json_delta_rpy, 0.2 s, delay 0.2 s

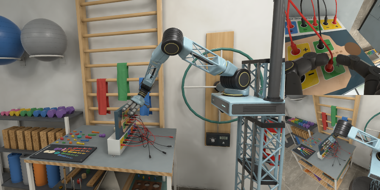R 776 -58 1044, 49 37 -79, -1 91 41, 13, tips 0 -19 158, 30 125 157, 0 17 160, -30 125 157. Camera 542 1211 1394, 10 -98 -15, -99 -10 -4

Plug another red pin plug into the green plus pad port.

{"arm": {"grip": 0.00, "thumb": {"thumb_x": 0.0, "thumb_y": 2.7, "thumb_z": 0.1}, "middle": {"middle_x": 0.0, "middle_y": -4.0, "middle_z": 0.0}}}
